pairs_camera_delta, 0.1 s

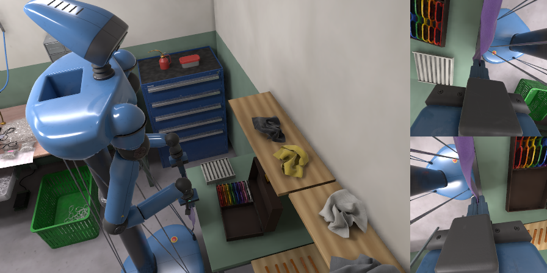R -69 343 1549, 12 55 83, 96 -29 5, 5. L -120 209 1706, 23 86 46, -96 29 -5, 2. Base. Camera 1463, -9 -75 -66

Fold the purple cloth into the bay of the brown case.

R: position x=+16 y=+0 z=+5 rotation rx=-0.5 ry=-0.6 rz=+0.8 grip=-5 | L: position x=+16 y=+0 z=+5 rotation rx=-0.3 ry=-0.5 rz=+0.7 grip=-1 | base forward=+0 left=+0 turn_left=+0.0
